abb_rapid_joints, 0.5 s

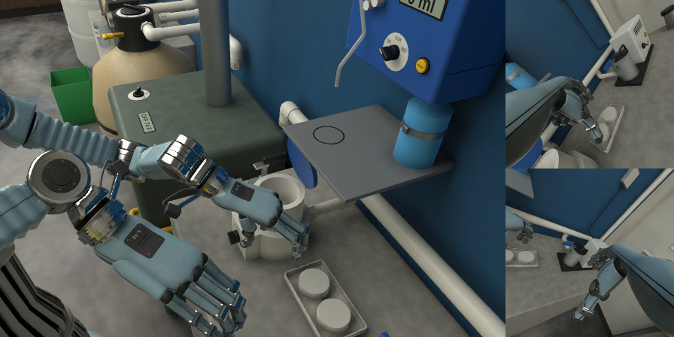R joints 99 40 -73 95 -125 82 -101, 616 29 335, 0 0 -100, 100 0 0, 108, tips 16 23 126, 25 155 127, 7 155 127, -11 156 122, -28 156 103. L joints 40 37 -8 101 21 -80 29, 654 247 223, 8 1 -100, -99 -10 -8, 85, tips 16 -38 127, 26 -140 127, 7 -140 127, -9 -63 72, -20 -61 63. Torso joints 417. Camera 808 -223 838, -29 71 -64, 93 38 0
T_ROB_R: MoveAbsJ [99.5,40.1,-72.5,95.4,-125.4,81.5,-100.8], vmax, fine, tool0;
T_ROB_R: g_MoveTo 108.0;
T_ROB_R: Set_thumb [16.1,22.8,126.3];
T_ROB_R: Set_index [24.9,155.3,127.3];
T_ROB_R: Set_middle [6.5,155.1,127.3];
T_ROB_R: Set_ring [-11.4,155.8,122.5];
T_ROB_R: Set_little [-28.0,155.9,103.0];
T_ROB_L: MoveAbsJ [40.1,36.9,-8.5,100.9,21.3,-80.0,28.7], vmax, fine, tool0;
T_ROB_L: g_MoveTo 85.2;
T_ROB_L: Set_thumb [16.3,-38.1,127.2];
T_ROB_L: Set_index [25.8,-139.8,127.5];
T_ROB_L: Set_middle [6.8,-139.9,127.3];
T_ROB_L: Set_ring [-9.2,-62.6,71.5];
T_ROB_L: Set_little [-20.5,-60.8,62.9];
Set_torso [417.3];

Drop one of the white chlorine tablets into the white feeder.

T_ROB_R: MoveAbsJ [102.6,41.7,-72.9,98.0,-124.4,82.7,-99.3], vmax, fine, tool0;
T_ROB_L: MoveAbsJ [40.9,36.9,-6.3,104.0,21.0,-82.5,28.2], vmax, fine, tool0;
T_ROB_L: g_MoveTo 85.1;
T_ROB_L: Set_thumb [16.2,-38.9,127.2];
T_ROB_L: Set_index [25.7,-139.8,127.0];
T_ROB_L: Set_middle [6.9,-139.7,127.3];
T_ROB_L: Set_ring [-9.5,-63.2,71.5];
T_ROB_L: Set_little [-19.8,-60.9,62.9];
Set_torso [364.8];
